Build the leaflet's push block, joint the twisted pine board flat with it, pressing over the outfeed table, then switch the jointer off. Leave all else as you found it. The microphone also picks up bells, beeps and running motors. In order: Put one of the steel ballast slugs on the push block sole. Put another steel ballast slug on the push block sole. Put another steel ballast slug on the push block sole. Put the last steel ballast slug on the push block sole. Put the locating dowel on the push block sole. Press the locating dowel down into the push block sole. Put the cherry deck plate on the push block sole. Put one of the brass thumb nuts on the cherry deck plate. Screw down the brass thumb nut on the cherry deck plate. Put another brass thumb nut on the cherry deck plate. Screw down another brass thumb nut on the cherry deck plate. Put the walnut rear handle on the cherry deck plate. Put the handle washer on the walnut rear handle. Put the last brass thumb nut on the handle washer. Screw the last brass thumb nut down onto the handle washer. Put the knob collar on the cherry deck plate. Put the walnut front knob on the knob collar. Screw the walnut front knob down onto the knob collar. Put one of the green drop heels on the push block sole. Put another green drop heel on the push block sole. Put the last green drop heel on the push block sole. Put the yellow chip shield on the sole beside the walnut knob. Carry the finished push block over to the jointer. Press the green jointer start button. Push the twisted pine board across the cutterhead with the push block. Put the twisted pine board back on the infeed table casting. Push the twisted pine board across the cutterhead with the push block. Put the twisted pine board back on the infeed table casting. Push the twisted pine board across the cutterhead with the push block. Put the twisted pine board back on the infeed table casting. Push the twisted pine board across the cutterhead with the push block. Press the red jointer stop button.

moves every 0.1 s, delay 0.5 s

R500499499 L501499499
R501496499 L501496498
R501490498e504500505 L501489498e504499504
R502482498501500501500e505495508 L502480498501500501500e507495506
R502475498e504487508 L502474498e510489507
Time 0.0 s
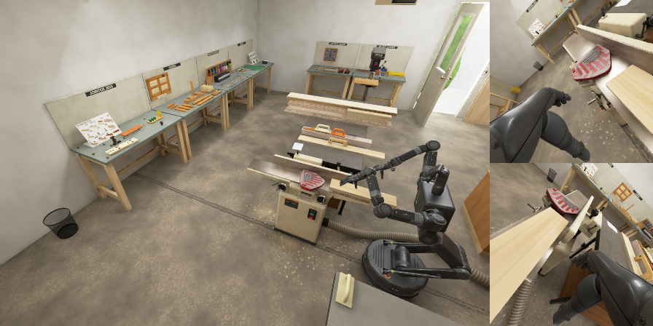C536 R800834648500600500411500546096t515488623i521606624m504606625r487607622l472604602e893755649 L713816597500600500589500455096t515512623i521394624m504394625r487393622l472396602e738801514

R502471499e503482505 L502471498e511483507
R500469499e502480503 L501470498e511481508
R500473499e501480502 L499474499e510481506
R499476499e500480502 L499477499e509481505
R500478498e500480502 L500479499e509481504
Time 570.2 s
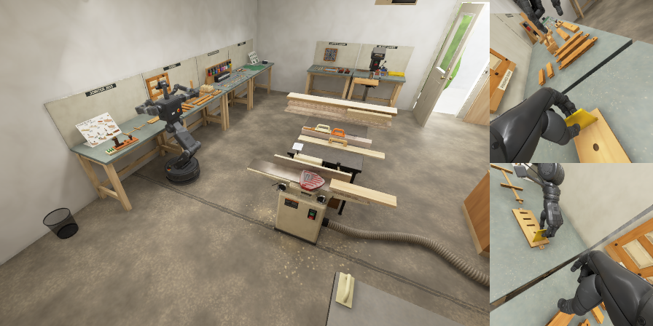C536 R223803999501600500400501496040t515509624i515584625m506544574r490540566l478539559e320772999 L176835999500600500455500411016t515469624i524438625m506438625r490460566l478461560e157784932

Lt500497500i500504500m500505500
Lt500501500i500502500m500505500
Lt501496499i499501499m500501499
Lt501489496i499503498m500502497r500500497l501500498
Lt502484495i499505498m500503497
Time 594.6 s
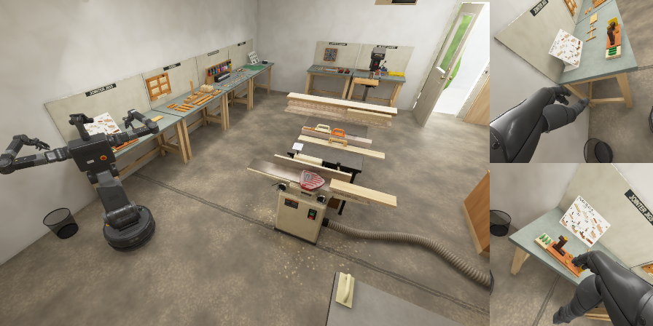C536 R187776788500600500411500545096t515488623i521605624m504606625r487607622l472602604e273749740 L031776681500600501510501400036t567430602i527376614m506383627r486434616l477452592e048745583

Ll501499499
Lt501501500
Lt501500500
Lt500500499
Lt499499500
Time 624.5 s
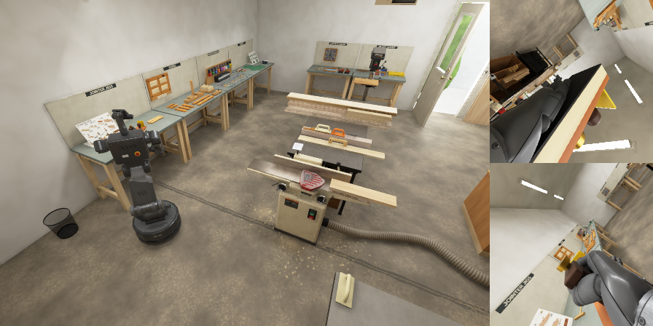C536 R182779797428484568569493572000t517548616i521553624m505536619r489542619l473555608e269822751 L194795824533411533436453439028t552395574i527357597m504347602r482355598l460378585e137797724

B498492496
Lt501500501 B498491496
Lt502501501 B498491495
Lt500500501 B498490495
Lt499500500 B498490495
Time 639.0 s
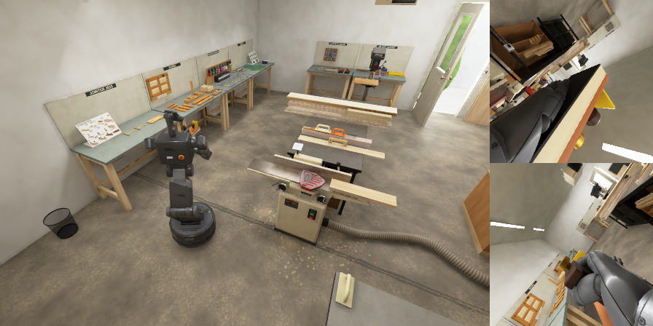C536 R328779798452484586588493547000t517548616i521553624m505535618r489542618l472554608e396822727 L348795820542411521421453461028t550394574i527357597m504347602r482355598l460378585e263797742

B496493500
B496493500
B497494500
B497494500
B497495500
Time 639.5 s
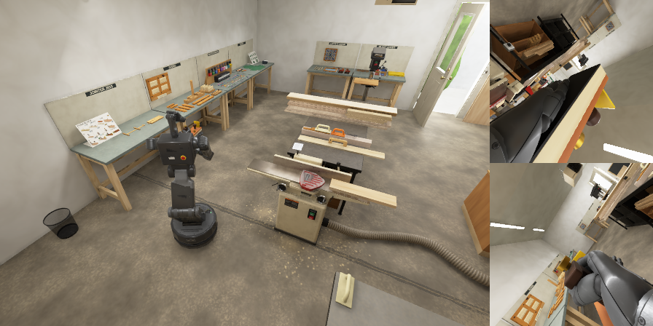C536 R333779795452484586588493547000t517548616i521553624m505535619r489542618l472554608e401822725 L353795818542411521421453461028t550394574i527357597m504347602r482355598l460378585e268797740

B498496500
B499497500
B499497500
hold
B499499500
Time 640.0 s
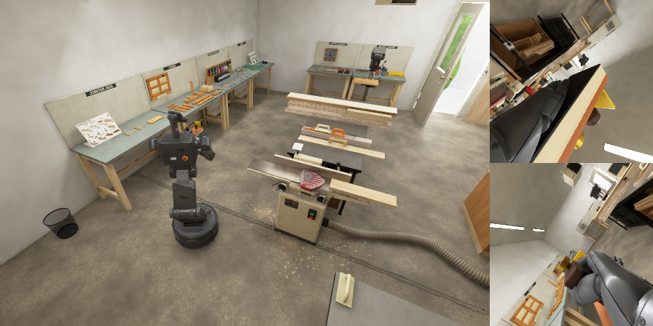C536 R337779794452484586588493547000t517548616i521553624m505535619r489542618l472554608e405822723 L356795816542411521421453461028t550394574i527357597m504347602r482355598l460378585e271797738

hold
hold
B499499500
B499497500
B499496501
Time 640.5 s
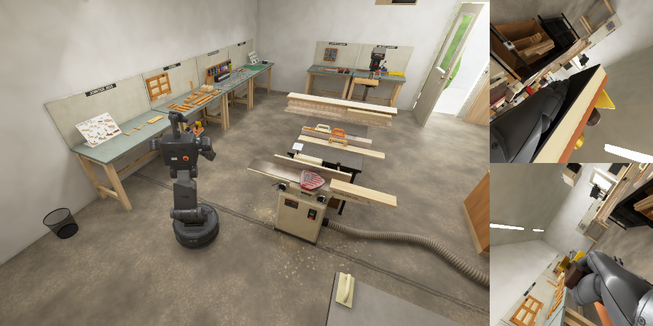C536 R339779793452484586588493547000t517548616i521553624m505535619r489542618l472554608e407822722 L358795815542412521421453461028t550394574i527357597m504347602r482355598l460378585e273797737

B498496500
B497496500
B497495500
B497494500
B497493500
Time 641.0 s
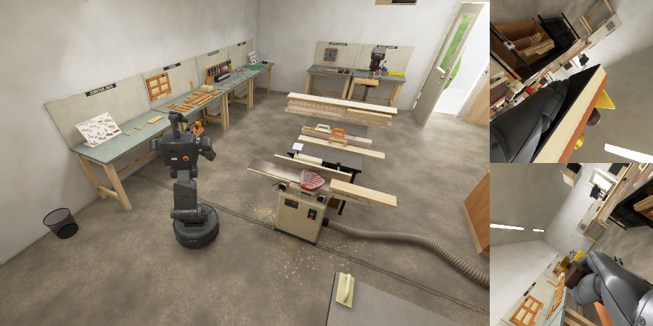C536 R339779793452484586588493547000t517548616i521553624m505535619r489542618l472554608e407822722 L358795815542411521421454461028t550394574i527357597m504347602r482355598l460378585e274797737

B496492500
B496492500
B496492500
B496492500
B495491500
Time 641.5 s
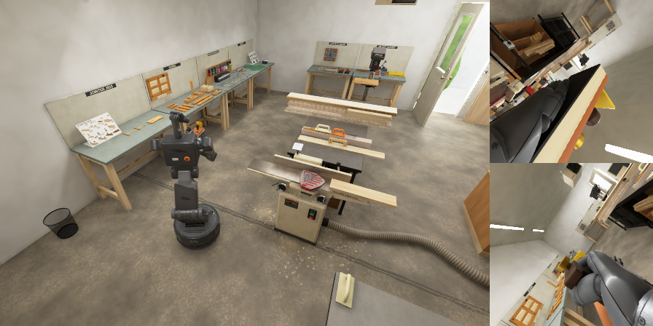C536 R342779791452484586588493547000t517548616i521553624m505535619r489542618l472554608e410822720 L361795813542411521421454461028t550394574i527357597m504347602r482355598l460378585e276797735

B495491500
Lt499500501 B495490500
B495490500
B495490500
B495490500
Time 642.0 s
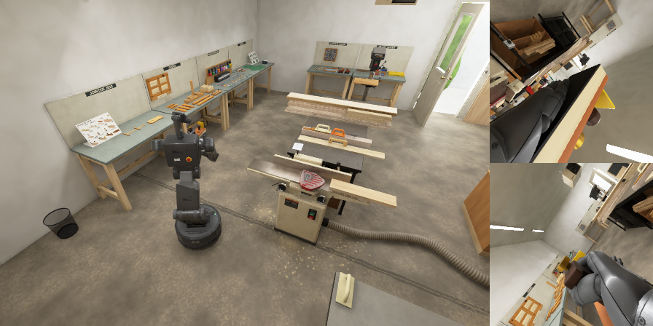C536 R346779789452484586588493547000t517548616i521553624m505535619r489542618l472554608e414822719 L366795812542411521421453461028t550394574i527357597m504347602r482355598l460378585e281797733

Lt500501501 B495491500
B495491501
B495491501
Lt499500501 B496491500
B496491499
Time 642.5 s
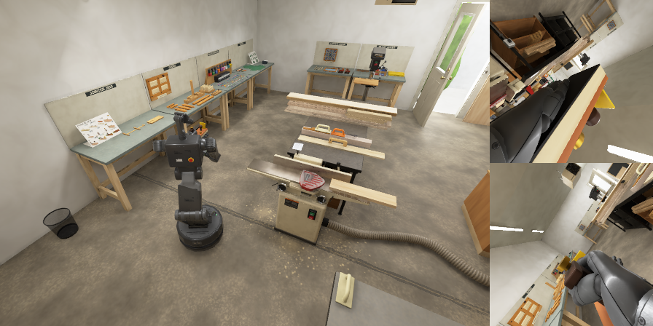C536 R352779787452484586588493547000t517548616i521553624m505535619r489542618l472554608e420822716 L371795809542412521421453461027t550394574i527357597m504347602r482355598l460378585e286797731

Lt498499500 B496492500
Lt499500500 B496492500
B496493500
B496493500
B497494500
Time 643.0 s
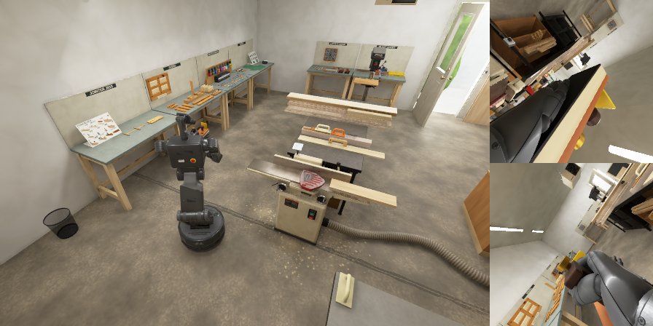C536 R356779784452484586588493547000t517548616i521553624m505535619r489542618l472554608e425822714 L376795806542412521421453461028t550395574i527357597m504347602r482355598l460378585e291797728

B498495500
B498495500
B498496500
B498497500
B499498500
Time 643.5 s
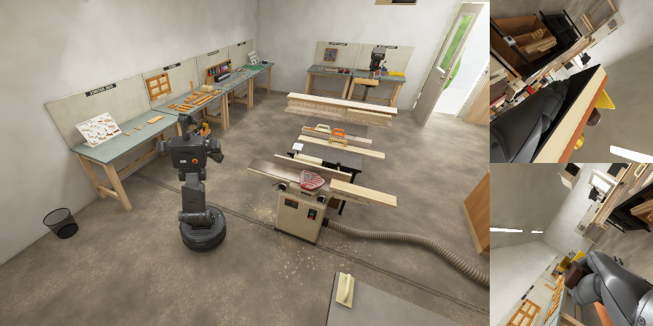C536 R361779782452484586588493547000t517548616i521553624m505535619r489542618l472554608e429822712 L380795805542411521421453461028t549394574i527357597m504347602r482355598l460378585e295797726

hold
B499499500
hold
hold
B500498500
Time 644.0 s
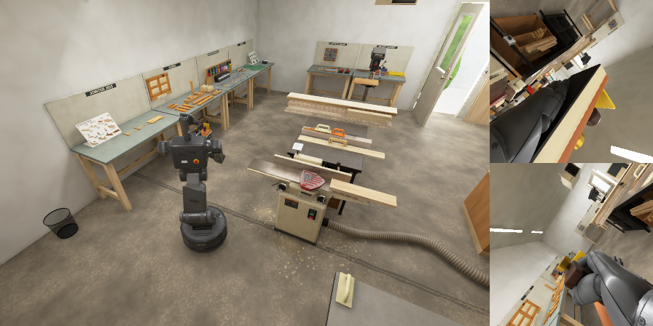C536 R363779782452484586588493547000t517548616i521553624m505535619r489542618l472554608e431822711 L382795804542412521421453461028t550394574i527357597m504347602r482355598l460378585e298797725

B499497500
B498496500
B497496500
B497495500
B497494500
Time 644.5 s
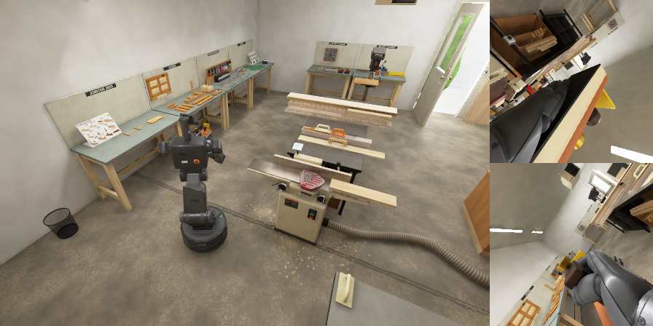C536 R364779781452484586588493547000t517548616i521553624m505535619r489542618l472554608e432822710 L383795803542411521421453461028t550394574i527357597m504347602r482355598l460378585e298797725

B497493500
B497493500
B496493500
B496492500
B496491501
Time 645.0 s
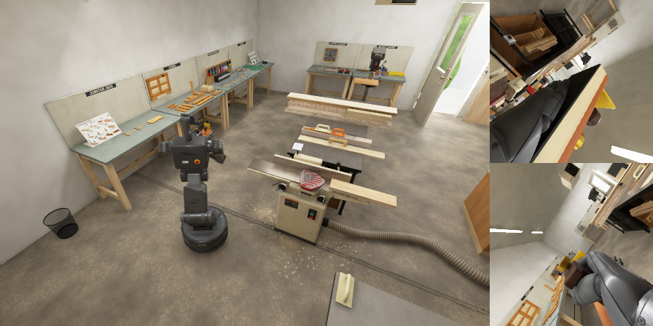C536 R366779780452484586588493547000t517548616i521553624m505535619r489542618l472554608e434822709 L385795802542411521421453461028t550394574i527357597m504347602r482355598l460378585e300797724

B495491501
B495491500
B495491499
B495491500
B495490500
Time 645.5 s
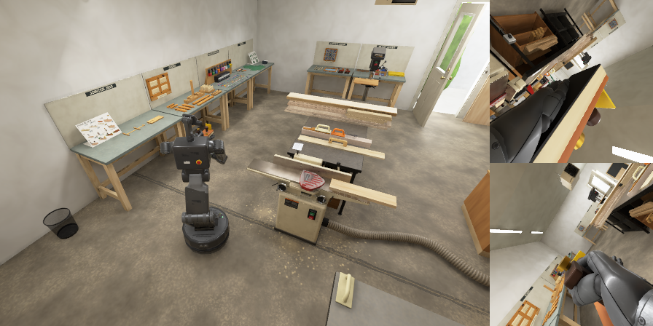C536 R370779778452484586588493547000t517548616i521553624m505535619r489542618l472554608e438822708 L389795801542411521421453461028t550394574i527357597m504347602r482355598l460378585e304797722

B495490500
B495490500
B495490500
B495491500
Rt504529482l502498500 B496491500
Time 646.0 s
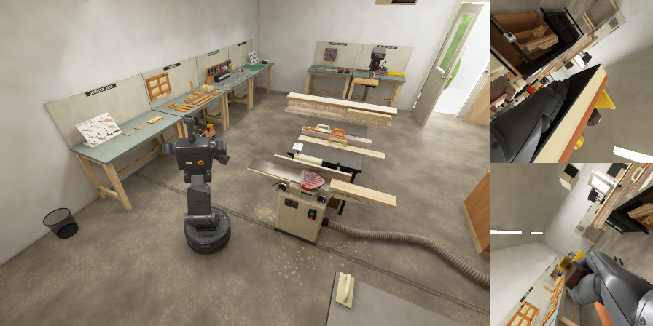C536 R375779776452484586588493547000t517548616i521553624m505535619r489542618l472554608e443822705 L394795798542412521421453461028t550394574i527357597m504347602r482355598l460378585e309797720

B496491500
B496492500
B496493500
B496493500
B496493501
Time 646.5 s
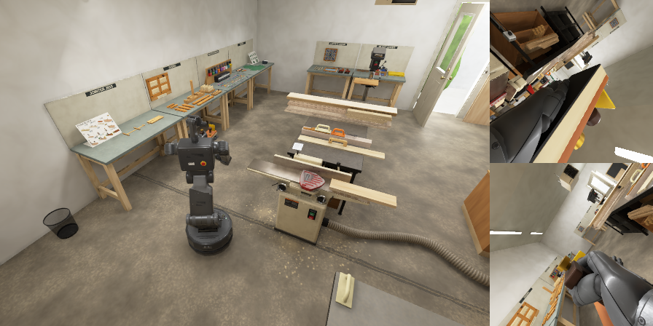C536 R380779773452484586588493547000t517548616i521553624m505535619r489542618l472554608e448822703 L399795796542412521421453461028t550394574i527357597m504347602r482355598l460378585e314797717

B497493500
B497494500
B497495500
B498496500
B499497500
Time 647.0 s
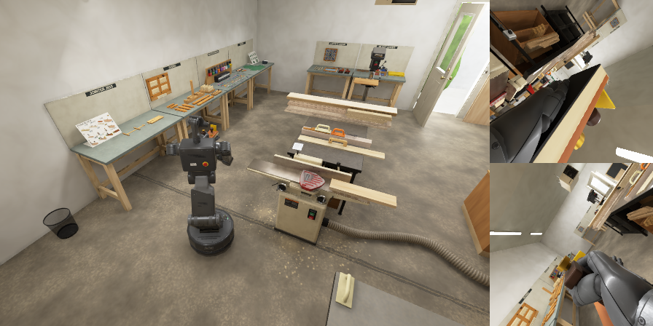C536 R384779771452484586588493547000t517548616i521553624m505535619r489542618l473554609e453822701 L404795794542411521421453461028t550394574i527357597m504347602r482355598l460378585e319797715

B499498500
B499498500
hold
hold
B499499500
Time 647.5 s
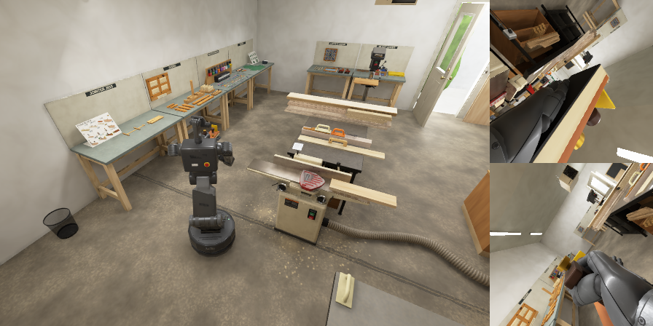C536 R388779770452484586588493547000t517548616i521553624m505535619r489542618l473554609e456822699 L407795792542412521421453461028t549394574i527357597m504347602r482355598l460378585e322797714

Ri498472485m501500500l501497499
B499498500
Rm500499499 B499497500
Rm500497498 B498495500
B497495500
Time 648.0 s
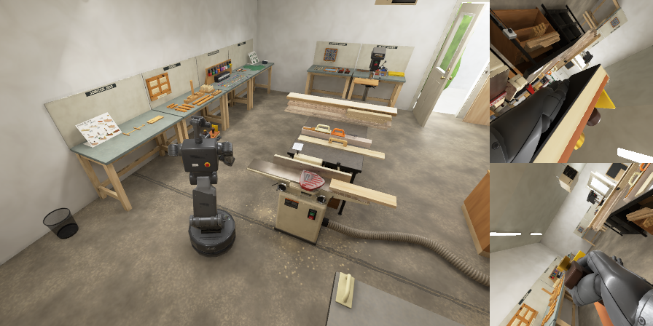C536 R388779770452484586588493547000t517548616i521553624m505535619r489542618l473554609e457822699 L408795792542412521421453461028t549394574i527357597m504347602r482355598l460378585e323797714

Rm500499499 B497494500
B497494500
B496493500
Rm500499500 B496493500
B496492500
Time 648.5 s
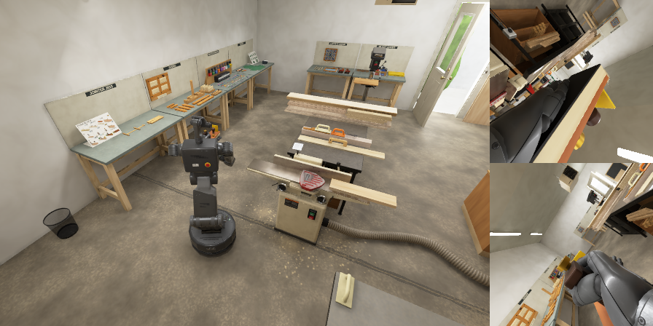C536 R389779769452484586588493547000t516548616i521553624m506535618r489542618l472554608e458822698 L409795791542411521421453461028t550394574i527357597m504347602r482355598l460378585e324797713

B496492500
B496491500
B495491500
B495490501
B495491501
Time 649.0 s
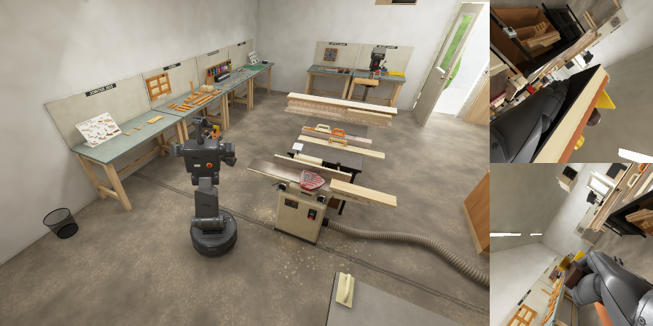C536 R393779767452484586588493547000t516549616i521553624m505535618r489542618l472554609e461822697 L412795789542412521421453461028t549394574i527357597m504347602r482355598l460378585e328797711

Ri498471484m500500501 B495490500
B495490499
B495490500
B495491500
B495491500
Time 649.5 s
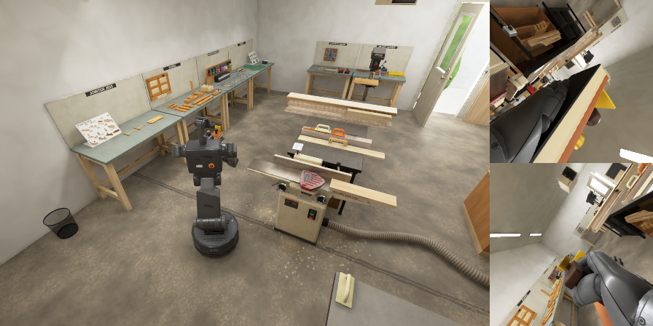C536 R398779765452484586588493547000t516548616i521553624m505535618r489542618l472554609e466822694 L417795787542412521421453461028t549394574i527357597m504347602r482355598l460378585e332797709

B496491500
B496491500
B496492500
B496492500
B496492500
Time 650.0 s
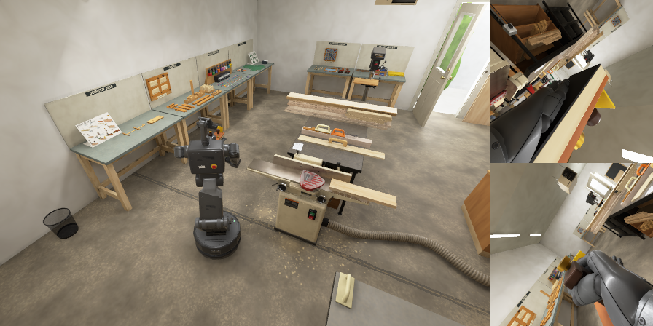C536 R403779763452484586588493547000t516548616i521553624m505535619r489542618l472554609e472822692 L422795785542412521421453461028t549394574i527357597m504347602r482355598l460378585e338797706

B496493500
B496494500
B497495500
B498495500
B498496501
